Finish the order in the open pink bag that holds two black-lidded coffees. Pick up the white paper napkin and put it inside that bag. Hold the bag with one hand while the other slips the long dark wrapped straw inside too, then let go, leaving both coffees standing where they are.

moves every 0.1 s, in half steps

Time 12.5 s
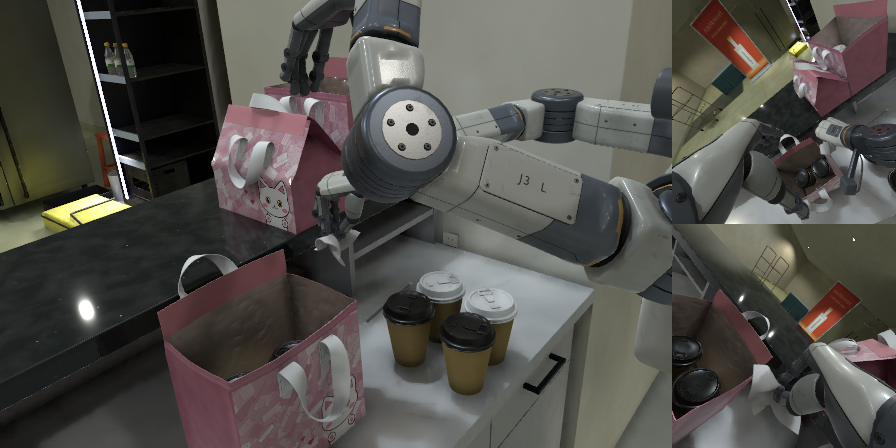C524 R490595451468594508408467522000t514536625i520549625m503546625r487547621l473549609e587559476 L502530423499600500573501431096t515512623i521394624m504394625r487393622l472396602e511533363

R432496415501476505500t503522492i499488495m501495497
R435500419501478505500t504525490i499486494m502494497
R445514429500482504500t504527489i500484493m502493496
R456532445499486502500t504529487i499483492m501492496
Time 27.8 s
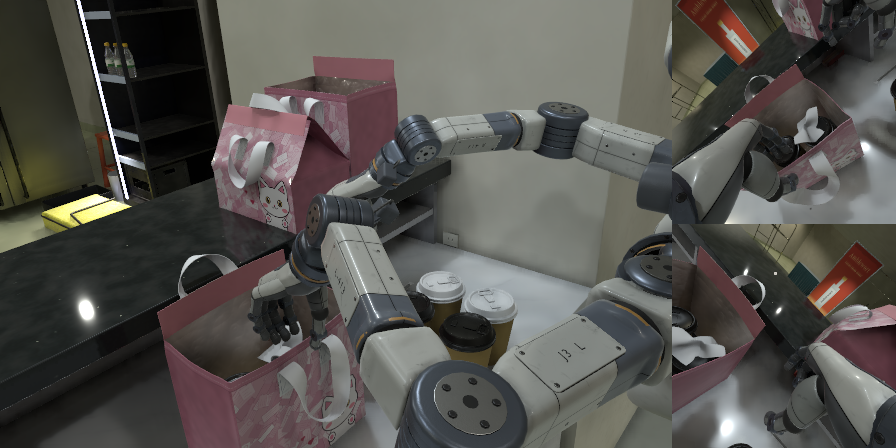C524 R498606465489599502407489535043t515506622i516585619m506544575r490541566l478539559e590565478 L482609405500600500573500431030t515476624i521431625m504431625r488431622l472429609e517576325

R516560554501514491500t501511483i501489486 L500548500t500497500i500505500m500505500r500505500l500505500
R517560557501514491500i501490492 L501536498t500497500i500505500m500505500r500505500l500505500
R517560557501514491500t501511491i501491498 L501522498t500497500i500505500m500505500r500505500l500505500
R516562554501514491500t500510497i500495500 Lt499497500i500505500m500505500r500505500l500505500
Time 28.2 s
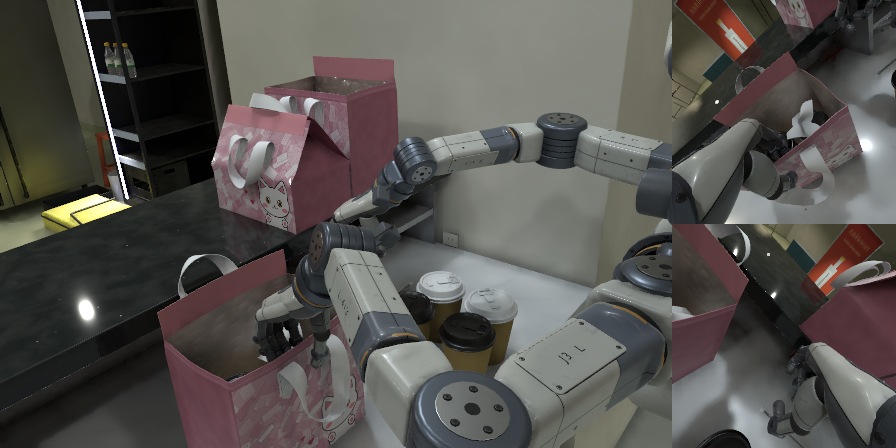C524 R502620477496600504411495545024t517518607i517571608m506544575r490541566l478539559e592571481 L482616405500600500573500431020t516473624i521438625m504438625r488438622l472436609e518577323

R516564551500514493500t501511499i501495500 Lt499496500i500505500m500505500r500505500l500505500
R513564548500512493500t499500499i500499499 Lt500496500i500505500m500505500r500505500l500505500
R511566544500512493500t499495500i500499500 Lt500496500i500505500m500505500r500505500l500505500
R508570540501510494500t500498500i500498500 Lt500496500i500506500m500505500r500505500l500505500
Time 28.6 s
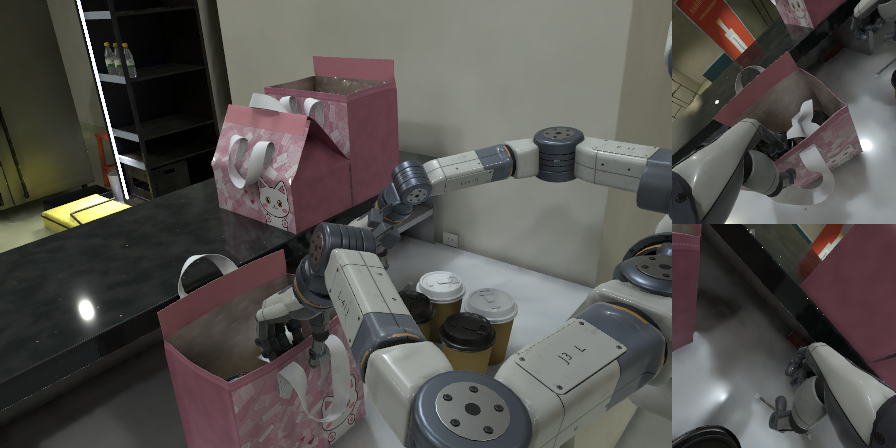C524 R505634487502600503415500553020t516521606i517569608m506544575r490541566l478539559e593577482 L482616405500600500573500431010t515468624i521444626m504444625r488444622l472442609e518577323

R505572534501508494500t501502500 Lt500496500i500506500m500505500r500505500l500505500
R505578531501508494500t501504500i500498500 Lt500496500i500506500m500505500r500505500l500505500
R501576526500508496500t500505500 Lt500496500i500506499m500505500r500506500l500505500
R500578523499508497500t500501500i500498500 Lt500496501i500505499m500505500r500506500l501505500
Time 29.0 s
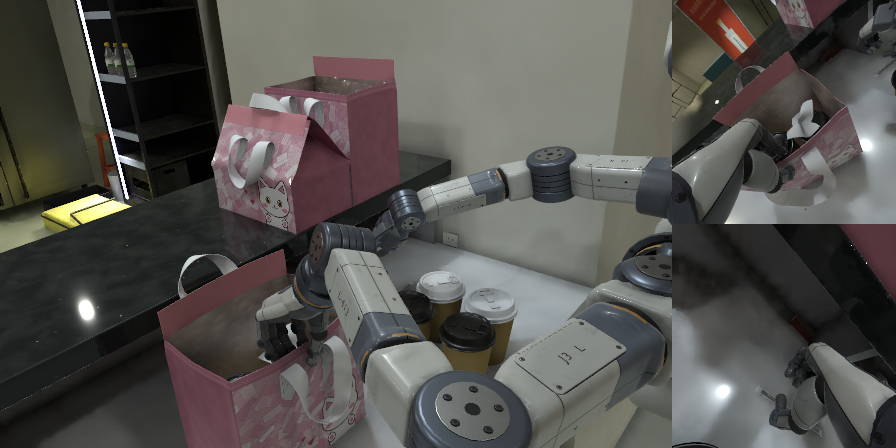C524 R506651493506600503419504558014t517526606i517567608m506543575r490541566l478539559e590585479 L482615405500600500573500431000t515465624i521450626m504450626r487450622l472448609e518577323

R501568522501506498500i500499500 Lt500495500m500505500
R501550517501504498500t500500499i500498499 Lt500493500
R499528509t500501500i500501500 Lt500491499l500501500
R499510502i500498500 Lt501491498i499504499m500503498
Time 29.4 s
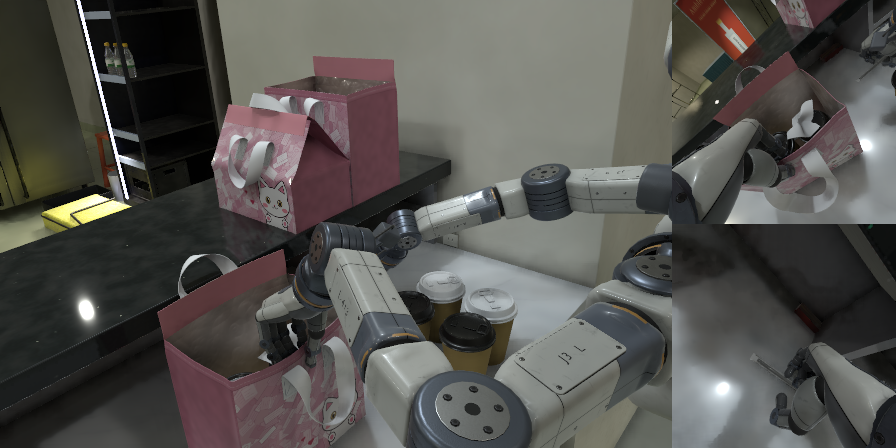C524 R506660496508600502420505560013t517526606i517566607m506543574r490541566l478539559e587592475 L482615405500600500573500431000t515463626i521450626m504451627r488453622l473451609e518577323

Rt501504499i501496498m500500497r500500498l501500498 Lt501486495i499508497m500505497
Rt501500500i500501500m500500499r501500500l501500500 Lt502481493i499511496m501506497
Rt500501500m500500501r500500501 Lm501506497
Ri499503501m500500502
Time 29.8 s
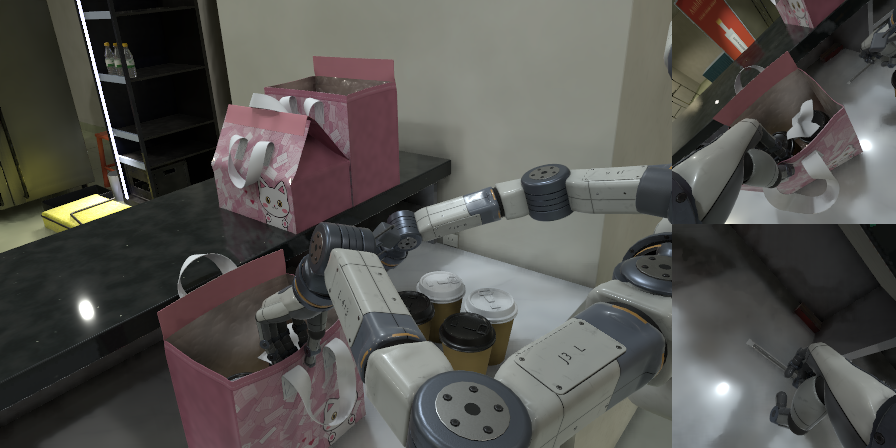C524 R506660496508600503420504560012t518528606i518566607m506543574r490540566l479539559e587592475 L482615405500600500573500431000t514462625i522452625m504452627r488453622l472451609e518577323

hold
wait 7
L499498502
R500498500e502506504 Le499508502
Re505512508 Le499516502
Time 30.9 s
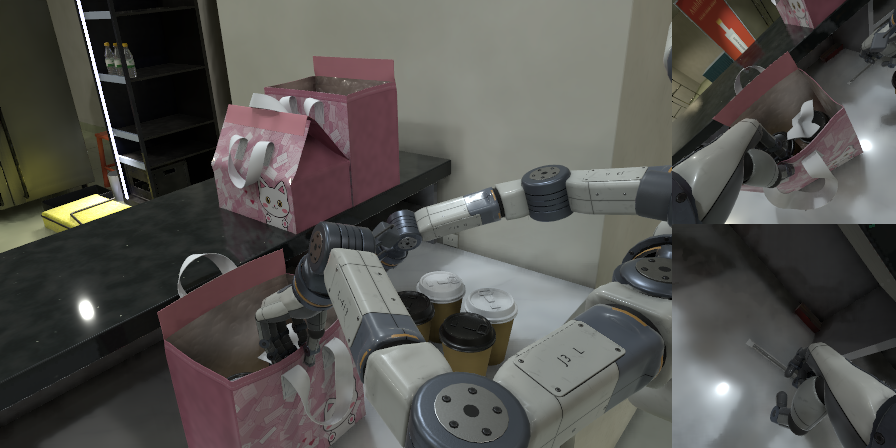C524 R506660496508600503420504560012t517528606i517566607m506543574r490540566l479539559e587592475 L481615405500600500573500431000t514462625i522452625m504452627r488453622l472451609e518577323

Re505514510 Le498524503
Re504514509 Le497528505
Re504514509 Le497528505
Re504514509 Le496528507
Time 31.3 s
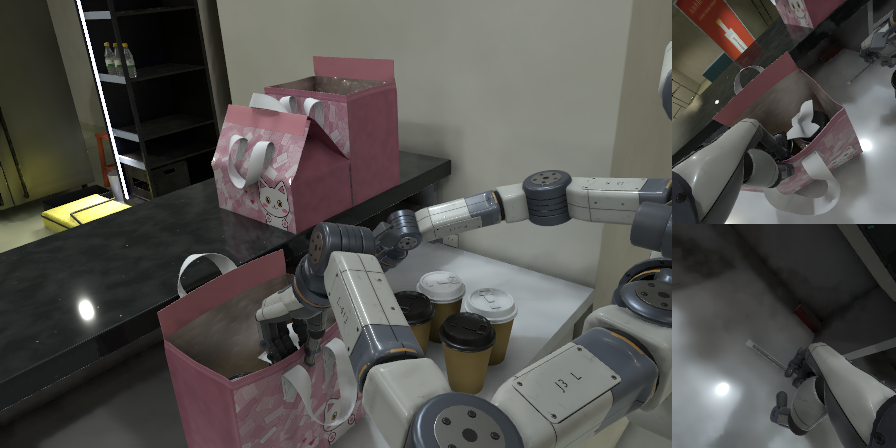C524 R506660496507600503420504560012t517528606i517566607m506543574r490540566l479539559e589595477 L482615405500600500573500431000t514462625i522452625m504452627r488453622l472451609e517583324

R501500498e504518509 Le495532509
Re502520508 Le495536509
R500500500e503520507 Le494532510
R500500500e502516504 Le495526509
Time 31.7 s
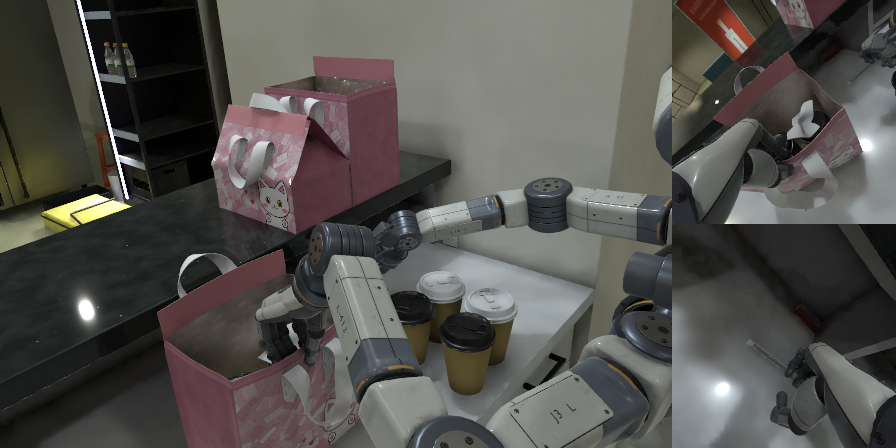C524 R506660496507600503420504560012t517528606i517566607m506543574r490540566l479539559e590599479 L482615405500600500573500431000t514462625i522452625m504452627r488453622l472451609e516590326

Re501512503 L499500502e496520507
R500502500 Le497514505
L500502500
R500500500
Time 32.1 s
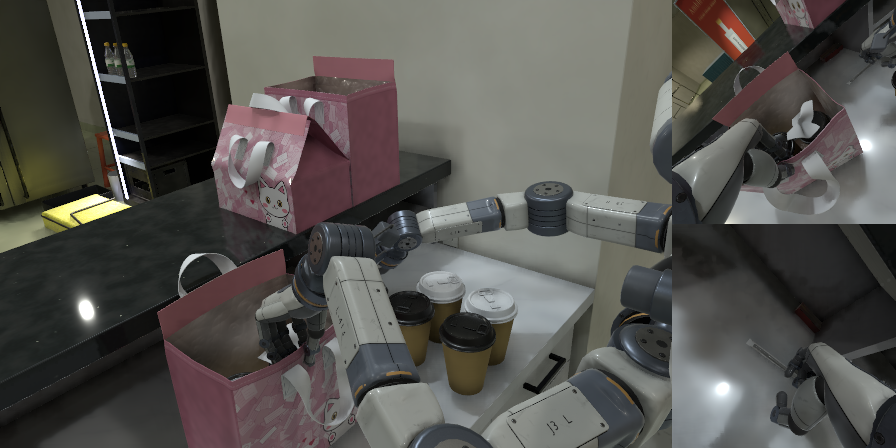C524 R506660496507600503420504560012t517528606i517566607m506543574r490540566l479539559e590601479 L482615405500600500573500431000t514462625i522452625m504452627r488453622l472451609e515593328

hold
hold
hold
R485506498500500504500 L500500500
R470510496498500511500
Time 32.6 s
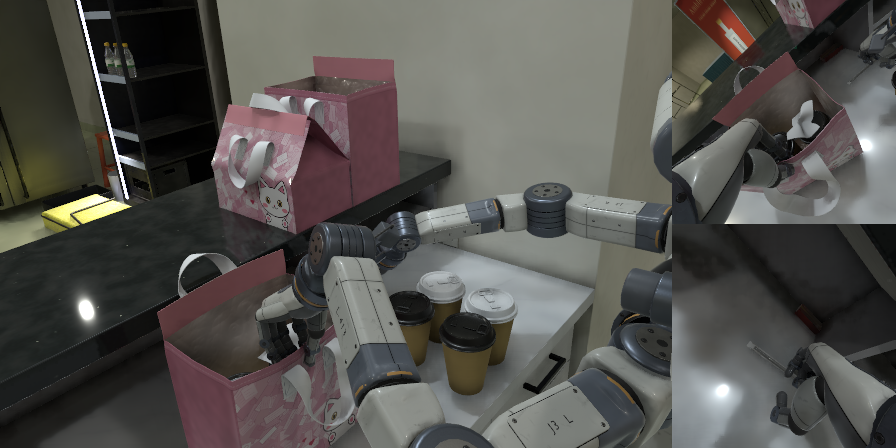C524 R504661496505600503420503560012t517528606i517566607m506543574r490540566l479539559e589602478 L482615405500600500573500431000t514462625i522452625m504452627r488453622l472451609e515593327

R451514492497500517500
R442516491497498521500
R442520491497498521500
R452522494496500519500
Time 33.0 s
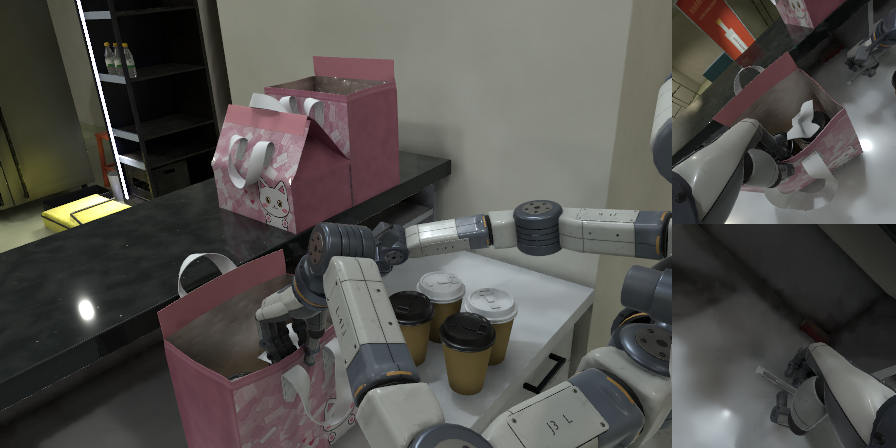C524 R492665494492600499420494559012t517528606i517566607m506543574r490540566l479539559e583607471 L482615405500600500573500431000t514462625i522452625m504452627r488453622l472451609e515593328

R470526496497500512500
R485528498500500507500
R496524500
R497518501
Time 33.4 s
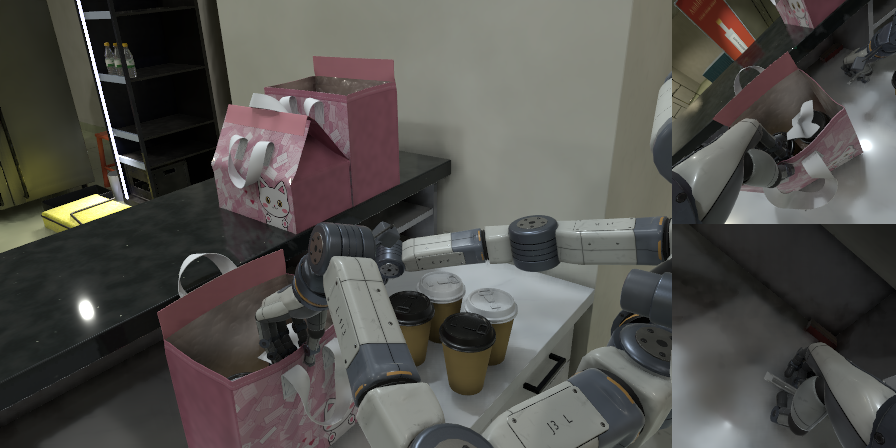C524 R488669493487599499420490559012t517528605i517566607m506543574r490540566l479539559e579611464 L482615405500600500573500431000t514462625i522452625m504452627r488453622l472451609e515593328

R500512500
hold
Rt501499502
hold
Rt501498503
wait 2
Rt501497503
Rt501503502i501495500
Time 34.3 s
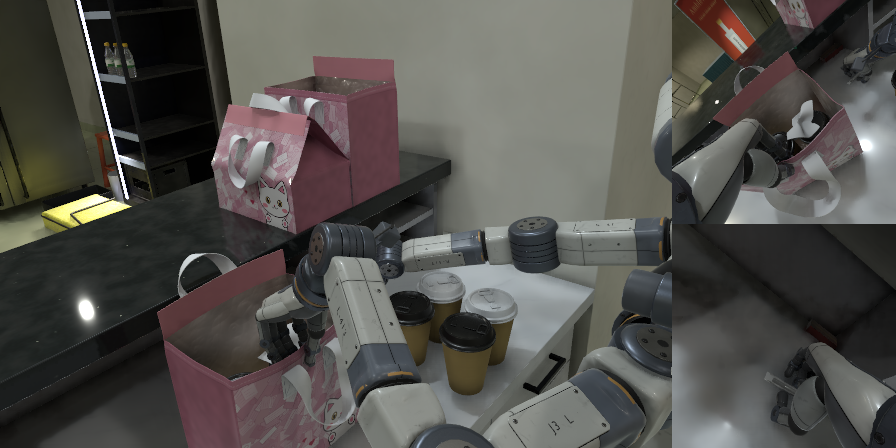C524 R488669493487599499420490559011t517529605i517566607m506543574r490540566l479539559e579611463 L482615405500600500573500431000t514462625i522452625m504452627r488453622l472451609e515593327

R500510500t501504501
hold
Ri500495500
R502508501t500501501i500495500
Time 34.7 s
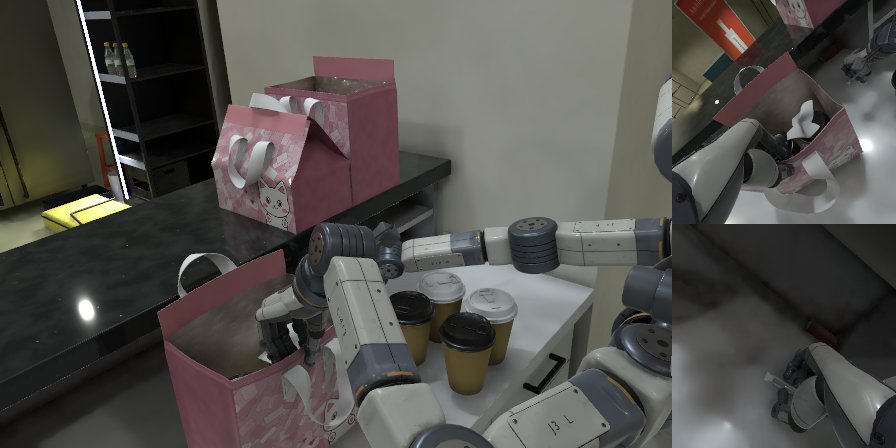C524 R488670493487599499420490559005t518532605i518561608m506543574r490540566l479539559e579611463 L482615405500600500573500431000t514462625i522452625m504452627r488453622l472451609e515593327

Rt500501501i500495500
Rt500502501i501495500
Rt500503501i501495500
Rt500499501i500499500
Rt500501500i500498498m500500498r500500498l500500499
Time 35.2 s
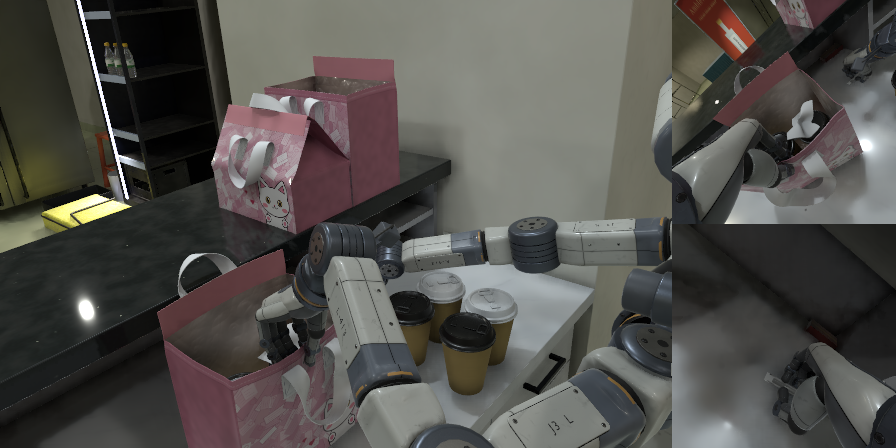C524 R488670493487599499420490559001t518534606i519556609m506543574r490540566l479539559e579611463 L482615405500600500573500431000t514462625i522452625m504452627r488453622l472451609e515593327

Rt500502499i500497497m500500497r500500497l500500497
Rt500504500i501496498m500500497
Rm500500497r500500497
Rm500500497r500500497l501501498
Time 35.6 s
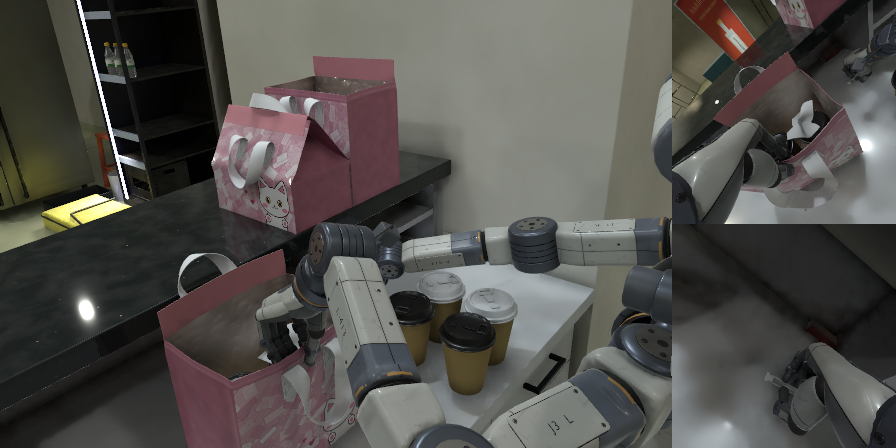C524 R488670493487599499420490559000t518535605i519556608m507544571r490540563l479539557e579611463 L482615405500600500573500431000t514462625i522452625m504452627r488453622l472451609e515593327

Rm500500497l501501498
Rt500503499m500500497r500500497l501501498
Rm500500497l500500498
R502504501
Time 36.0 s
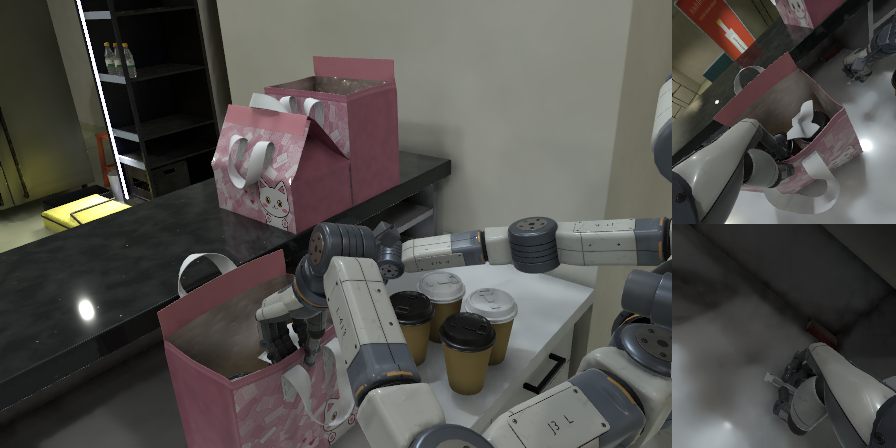C524 R488670493487599499420490559000t518535605i519556608m507544567r490540560l479540554e579611463 L482615405500600500573500431000t514462625i522452625m504452627r488453622l472451609e515593327

R502496501m500501497r500501498l500501498e498492496 L500502500e502494497
R502486501e499482495 Le504486493
R500476500e499474497 Le505478491
R500468500r500501499e500468500 Le506474490
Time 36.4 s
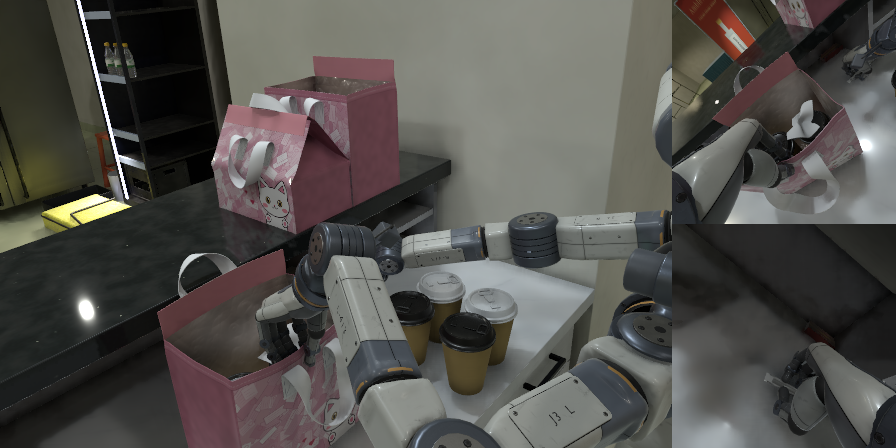C524 R488667493487599499420490559000t517535606i519556608m507545564r490541558l479541552e579608463 L482616405500600500573500431000t514462625i522452625m504452627r488453622l472451609e516590326

R500464500e500464500 Le506472490
R500462500e500462500 L500502500e506470490
R500464500e500464500 Le506470490
R500464500e500464500 Le505470491
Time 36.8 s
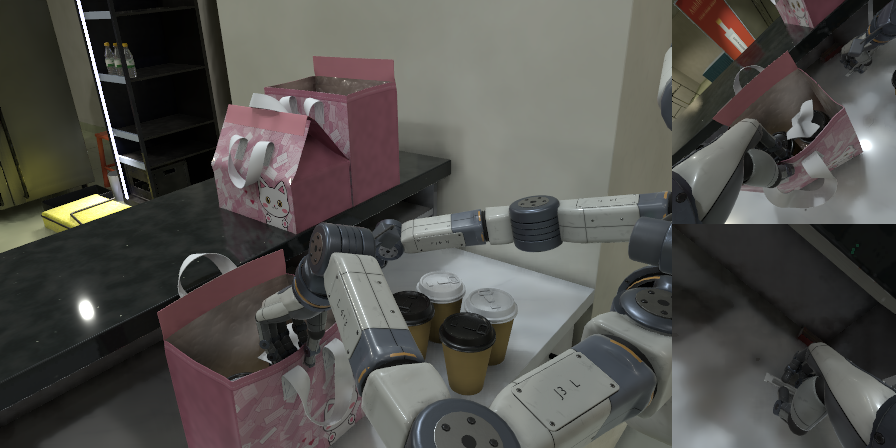C524 R488659493487599499420490560000t517535606i519556608m507545564r490542557l479541552e579600463 L482616405500600500573500431000t514462625i522452625m504452626r488453622l472451609e517584325

R500468500e500466500 Le504472493
R500476500e500474500 L501500498e503478495
R498482499e500482500 Le502486497
R498488499e499490497
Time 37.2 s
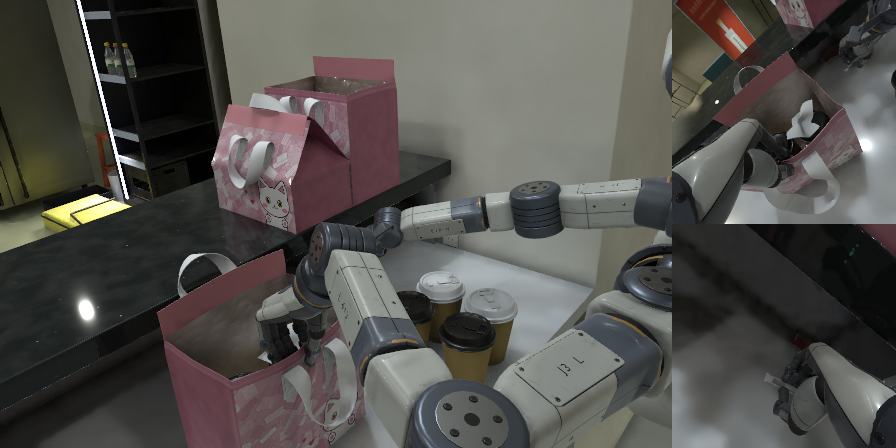C524 R488653493487599499420490560000t517535606i519556608m507545564r490542557l479541552e579594463 L482616405500600500573500431000t514462625i522452625m504452627r488453622l472451609e518579324

hold
hold
hold
hold
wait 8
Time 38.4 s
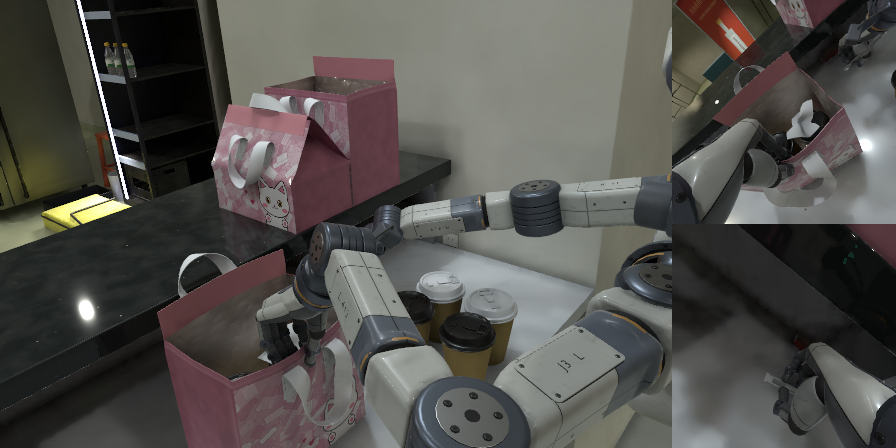C524 R488653493487599499420490559000t517535606i519556608m507545564r490542557l479541552e579593463 L482616405500600500573500431000t514462625i522452625m504452627r488453622l472451609e518579323

R508490491499500502500
R519482481496500502500
R532478475493500503500
R536466463487500506500
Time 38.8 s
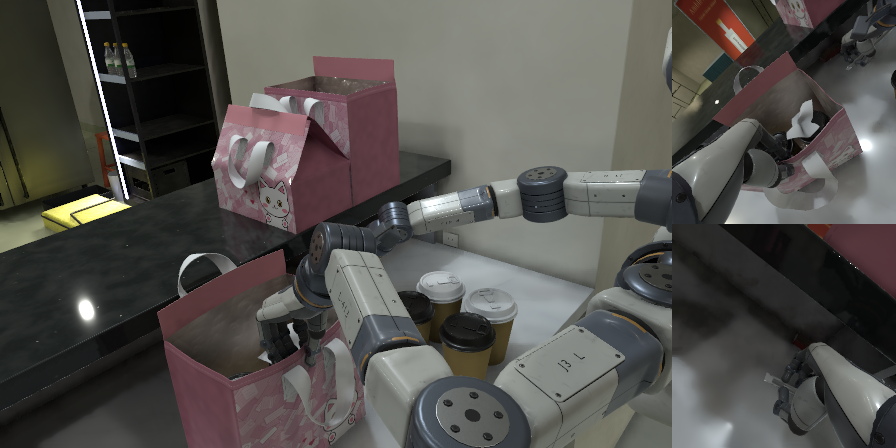C524 R492649490485599497420490560000t517535606i519556608m507545564r490542557l479541552e586591474 L482616405500600500573500431000t514462625i522452625m504452627r488453622l472451609e518579323

R540450457482498510500
R536436459478498513500
R528426461474498517500
R519420465470498519500
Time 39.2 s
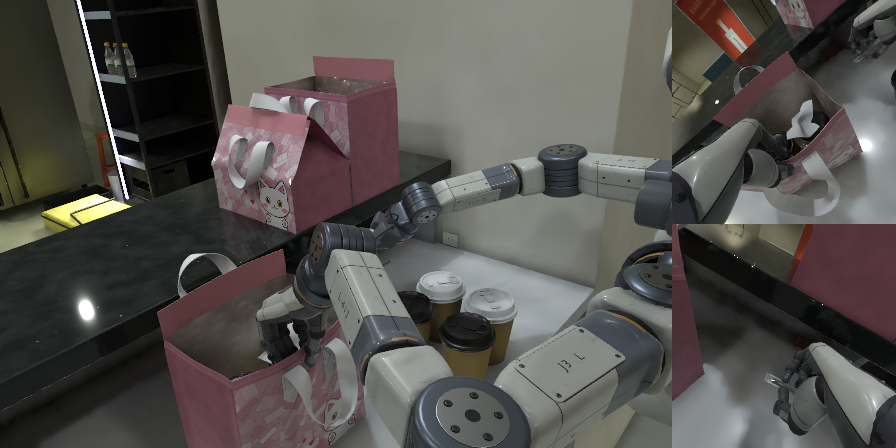C524 R499636481475595482421491561000t517535606i519556608m507545564r490542557l479541552e598585486 L482616405500600500573500431000t514462625i522452625m504452627r488453622l472451609e518579323

R515416467469498521500t501503499
R510416468469498521500
R508418467469500521500
R507418465468500523500
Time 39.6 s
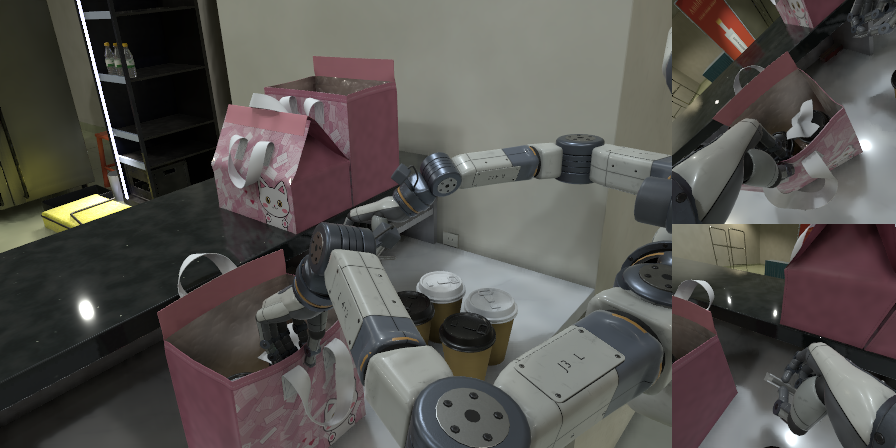C524 R501617473461584462422492562000t518535606i519556608m507545564r490542557l479541552e606583491 L482616405500600500573500431000t514462625i522452625m504452627r488453622l472451609e518579323

R504424463469498521500
R500426461469498521500
R500428458469498521500
R499432455469498521500
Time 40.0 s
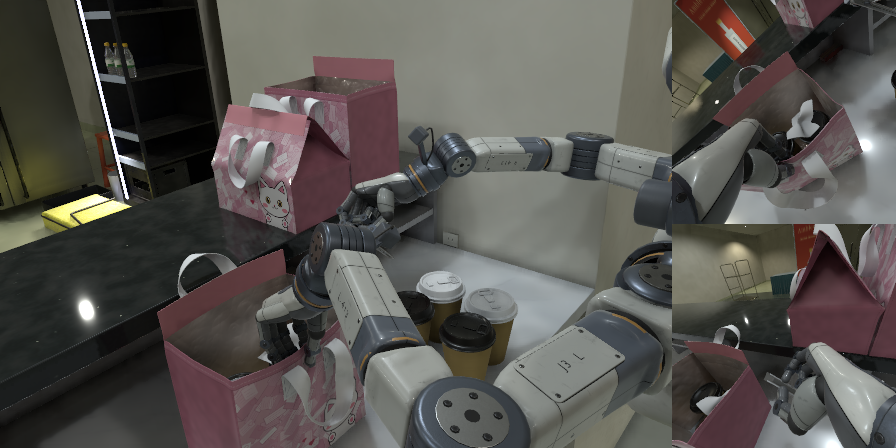C524 R501600464449566444423494563000t518535606i519556608m507545564r490542557l479541552e610582492 L482616405500600500573500431000t514462625i522452625m504452627r488453622l472451609e518579323

R495434455469500521500
R492434451470500522500
R493434449470498522500
R492434448469498524500
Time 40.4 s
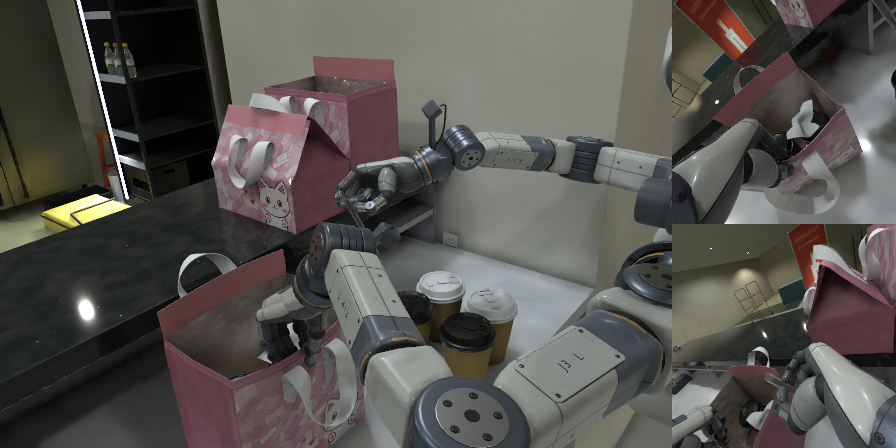C524 R500584453441543432423496564000t518535606i519556608m507545564r490542557l479541552e609584492 L482616405500600500573500431000t514462625i522452625m504452627r488453622l472451609e518579323

R491438445469498521500
R488442446470500519500
R485444440470500522500
R474458431471500520500
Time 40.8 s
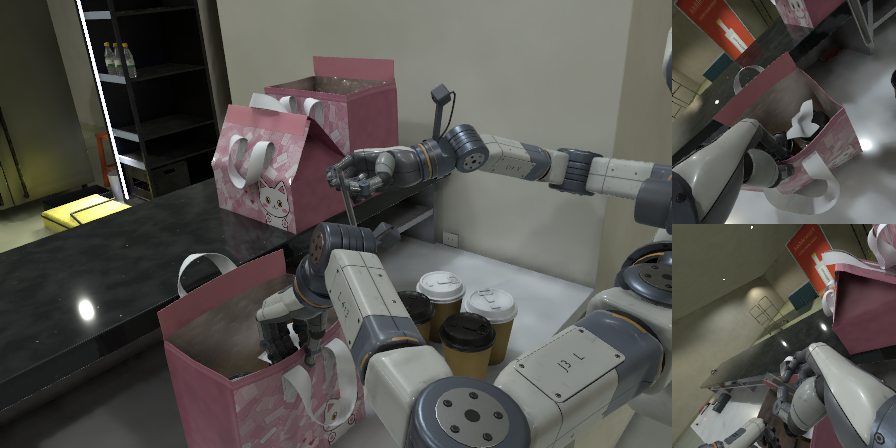C524 R498570441437517424423498564000t518535606i519556608m507545564r490542557l479541552e603590488 L482616405500600500573500431000t514462625i522452625m504452627r488453622l472451609e518579323

R464474424473498518500
R462486435479498515500
R468494448486500512500
R483498471491502506500
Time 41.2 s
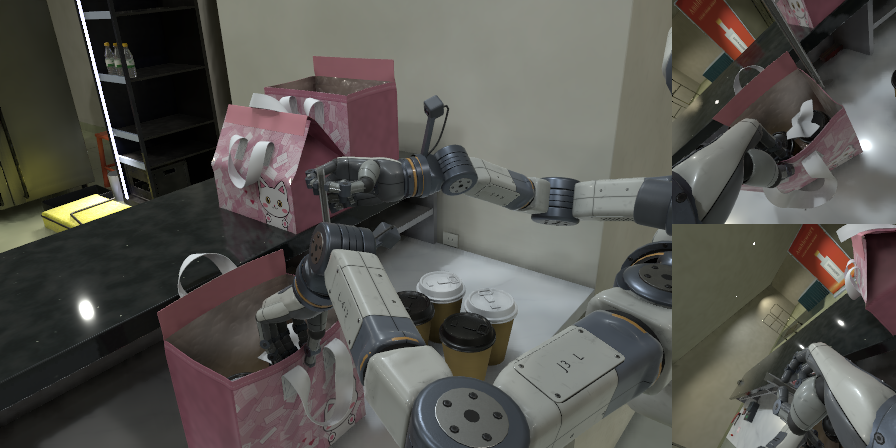C524 R490565428437497423423500563000t518535606i519556608m507545564r490542557l479541552e592599477 L482616405500600500573500431000t514462625i522452625m504452627r488453622l472451609e518579324

hold
hold
hold
hold
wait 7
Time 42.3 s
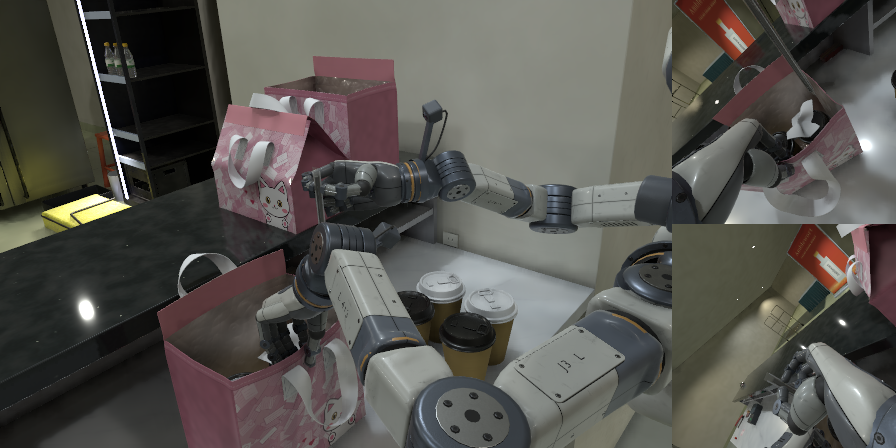C524 R490565427436495423423500564000t518535606i519556608m507545564r490542557l479541552e591601476 L482616405500600500573500431000t514462625i522452625m504452627r488453622l472451609e518579323

hold
R503520499
R504544498
R505566499
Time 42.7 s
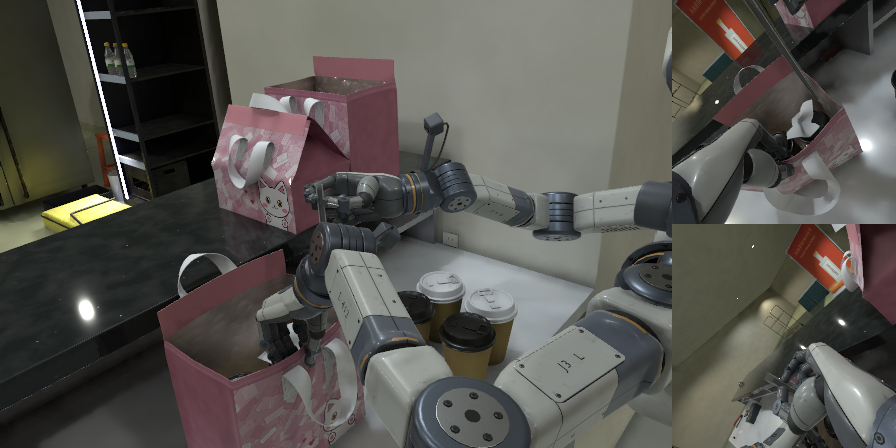C524 R490571426436495423423500564000t518535606i519556608m507545564r490542557l479541552e592604475 L482616405500600500573500431000t514462625i522452625m504452627r488453622l472451609e518579323

R509580501
R510590503500498500500
R509588505
R507580504e529552480
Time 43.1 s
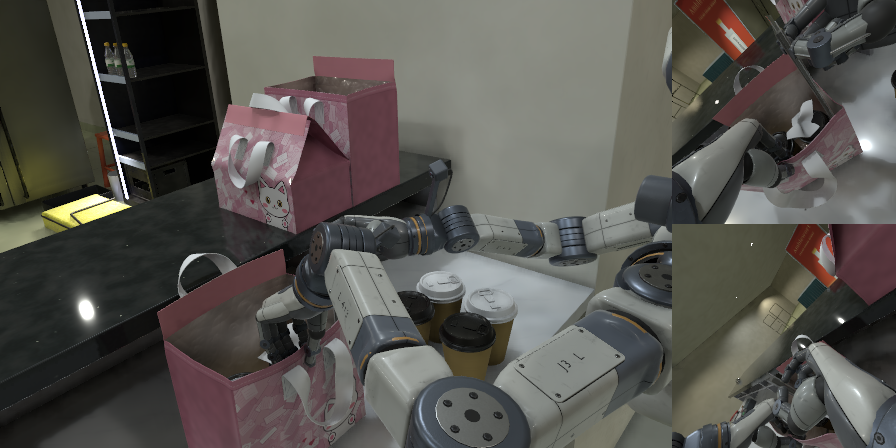C524 R492589427437495423423500563000t518535606i519556608m507545564r490542557l479541552e598616473 L482616405500600500573500431000t514462625i522452625m504452627r488453622l472451609e518579323

R503576502e525552471
R502572501e521548469
R502566501e520542470
R502552501e516532474
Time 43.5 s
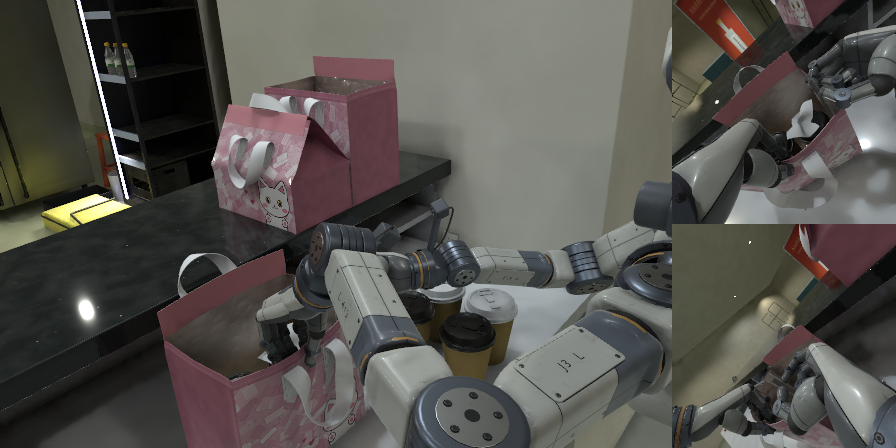C524 R492604428436495423423500564000t518535606i519556608m507545564r490542557l479541552e603626467 L482616405500600500573500431000t514462625i522452625m504452627r488453622l472451609e518578323

R502536501e510520483
R500520500e505510491
R500506500
hold
hold
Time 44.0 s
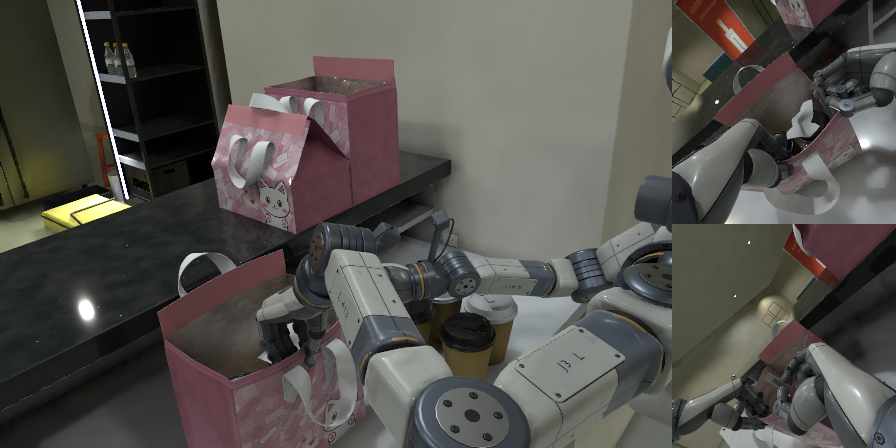C524 R493608428436495423423500564000t518535606i519556608m507545564r490542557l479541552e605629464 L482616405500600500573500431000t514462625i522452625m504452627r488453622l472451609e518578323

Ri501495498
Rt500501500i500499499m500499502r500500502l501500502
Rt500496501i499506500m500500506r500498503l501498503
Rt499492501i498511499m500501507r500500505l500498506
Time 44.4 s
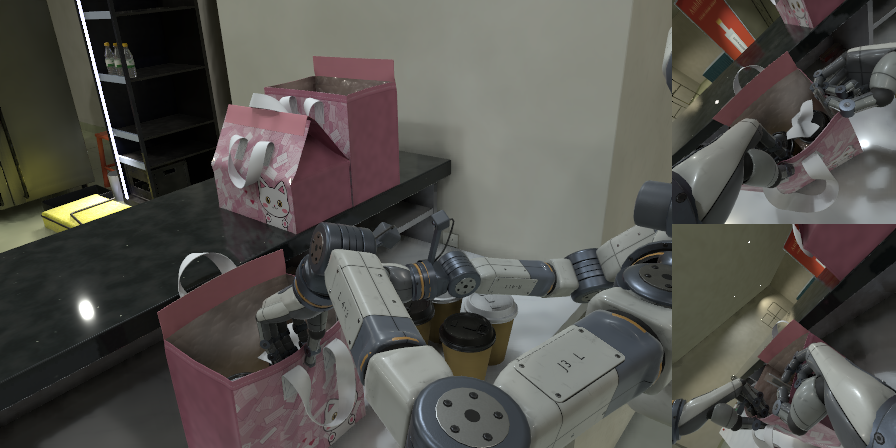C524 R493608428436495423423500564002t518534606i519557608m507544567r490541559l479541554e605629464 L482616405500600500573500431000t514462625i522452625m504452627r488453622l472451609e518578323

Rt499492502i498511500m500500506r500499504l500499503
Rt499495501i499507500m500499505l500500502
Rt500498499r500500502l500500502
Rr500500502
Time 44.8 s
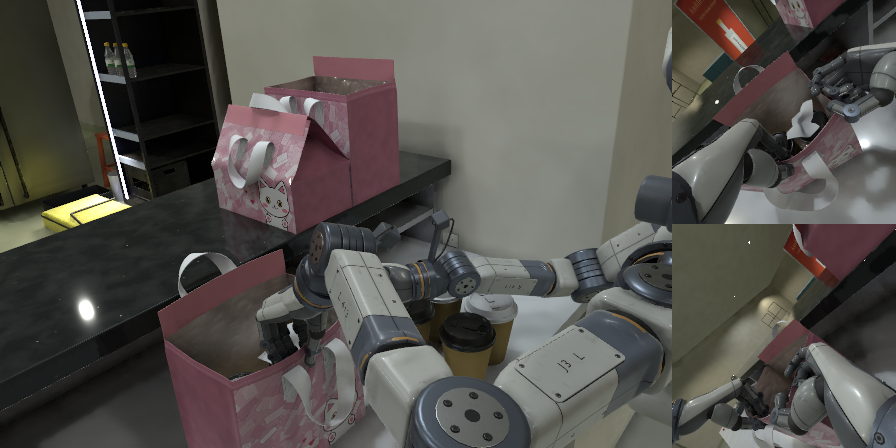C524 R493608428436495423423500564014t517526607i517568608m507543574r490541564l479539558e605629464 L482616405500600500573500431000t514462625i522452625m504452627r488453622l472451609e518578323

Rt500500499r500500502
Rr500500502l500500501
hold
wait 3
R504488505 Lt502485494i498506497m500503497r500497500l499498500
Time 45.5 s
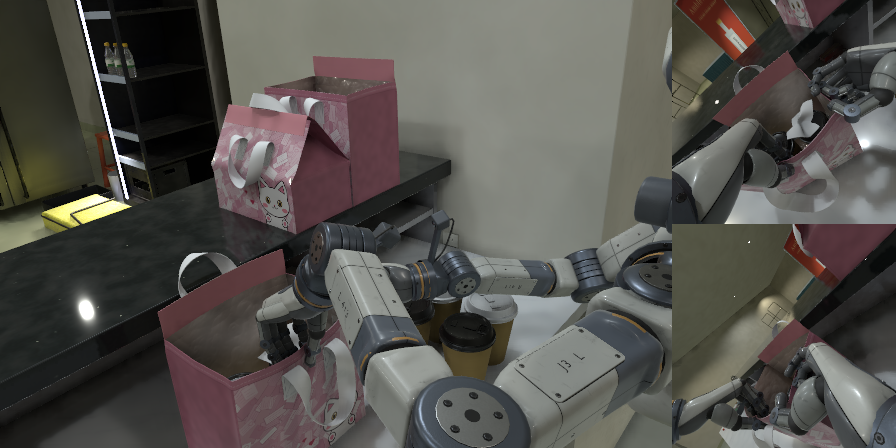C524 R493608428436495423423500564014t517526606i517568608m507543574r490541566l478539560e605629464 L482616405500600500573500431000t514462625i522452625m504452626r488453622l472451609e518578323

R510472511e504498505 Lt501498498i499493501m500491499r500492500l498492501
R516448517e502492513 Lt501513499i499480501m500480499r499477501l498480501
R517428518e497482524 Lt501518500i500475501m500477500r499475500l500478500
R518412520e492468533 Lt501519500i500478499m500483500r500481500
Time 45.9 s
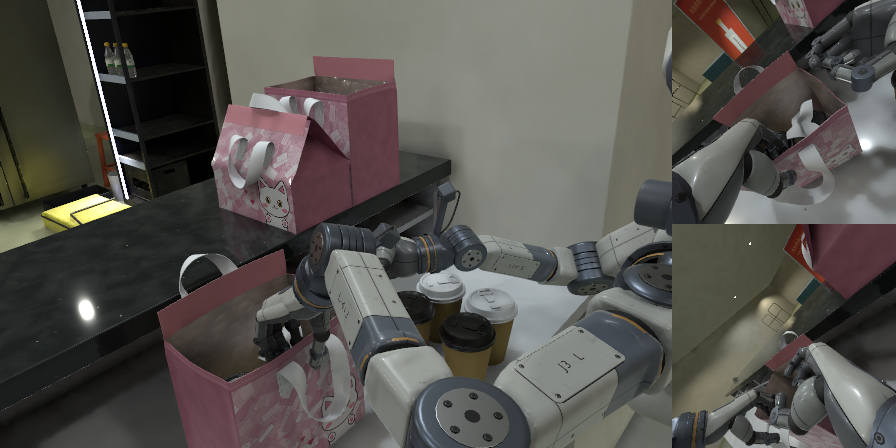C524 R496595432436495423423500564014t517526606i517568608m507543574r490541566l478539560e605627467 L482616405500600500573500431028t515475625i521432626m504431626r487430622l471431610e518579323

R518406520e490456540 L500496500t500510500i500489499m500491500r501491499l501491499
R518402520e488450539 L500484500l501495499
R518406520 L500470500
R515424514 L499450497502500501500l501498500
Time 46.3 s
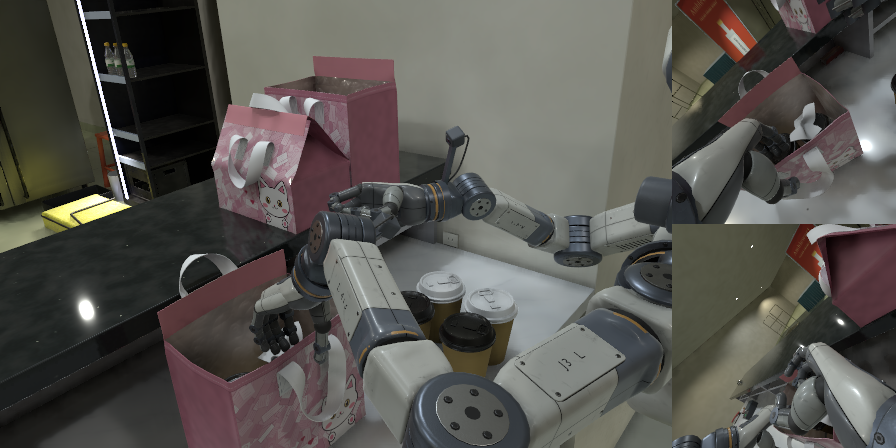C524 R500575436436495423423500564014t517526606i517568608m507543574r490541566l478539560e602617475 L482611405500600500573500431041t515481624i521426626m504426625r488425622l472424609e518578324

R510448511 L500432493503500502500t500499500
R506472506 L499416486506500506500
L501408479506500509500
L501404475508500510500
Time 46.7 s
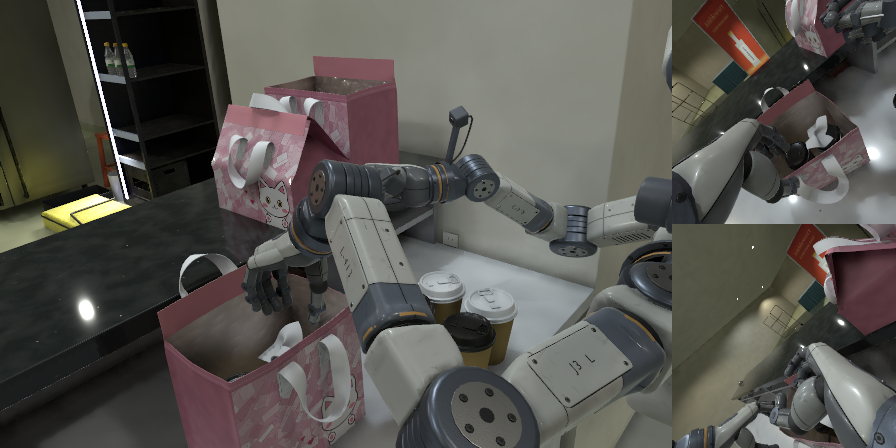C524 R501570437436495423423500564014t517526606i517568608m507543574r490541566l478539560e601613478 L482593401495600505572507431040t515481624i521426626m504425625r488425622l472423609e518576323

L502410478508500510500
L501426482508500507500
L501448487504500505500
L500474493
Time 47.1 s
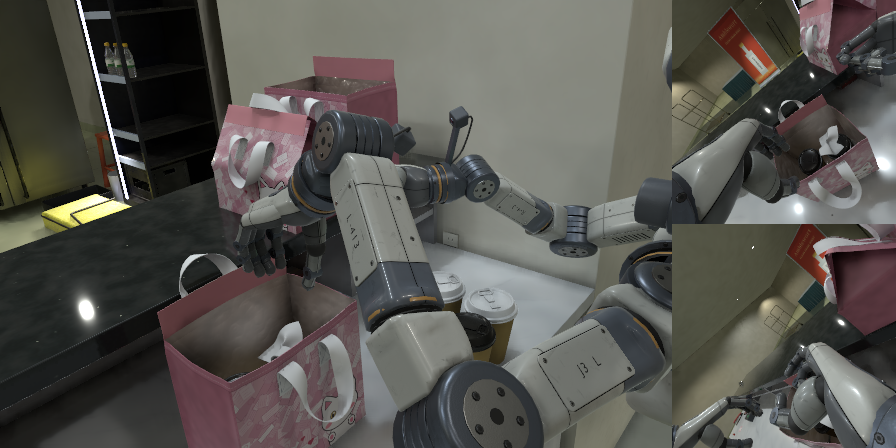C524 R501570437436495423423500564014t517526606i517568608m507543574r490541566l478539560e601613478 L482578398490599509572514432040t515481624i521426626m504425625r488425622l472423609e518574324

L499492497
hold
L500500500
hold
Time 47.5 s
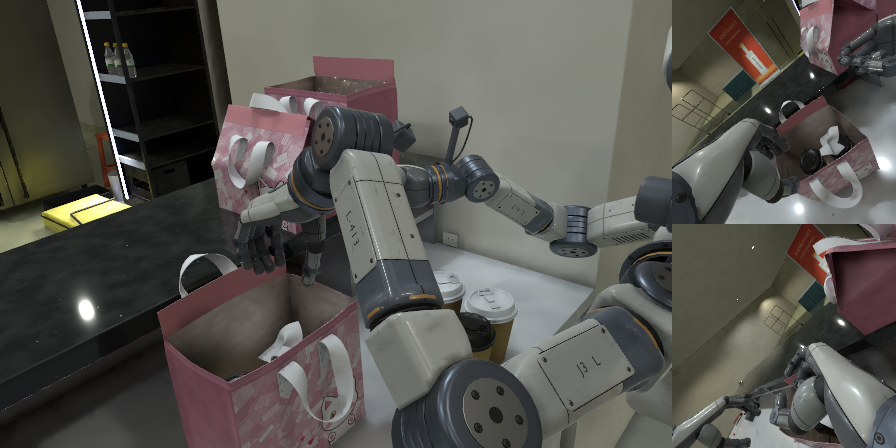C524 R501570437436495423423500564014t517526606i517568608m507543574r490541566l478539560e601613477 L482578398490599509572513432040t515481624i521426626m504425625r488425622l472423609e518574324

hold
hold
hold
hold
